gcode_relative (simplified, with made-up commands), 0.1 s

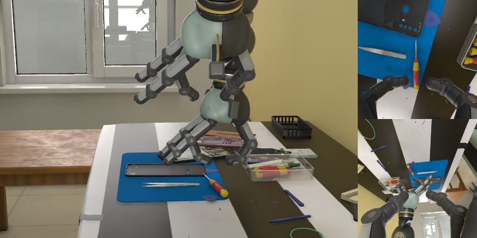R 402 -293 919, 0 56 -83, -100 0 0, 30, tips 0 -25 145, 23 101 131, 0 23 147, -23 101 131. L 440 -113 748, -10 -2 -99, 98 17 -10, 26, tips 0 22 129, 23 -103 129, 0 -21 131, -23 -102 129. Base. Camera 321 -1054 1051, 4 97 -22, 100 -4 0

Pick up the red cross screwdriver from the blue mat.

T1 G91 G1 X0.0 Y0.0 Z0.0 A0.0 B0.0 C0.0 S30.1
T2 G91 G1 X0.0 Y0.0 Z0.0 A0.0 B0.0 C0.0 S26.3
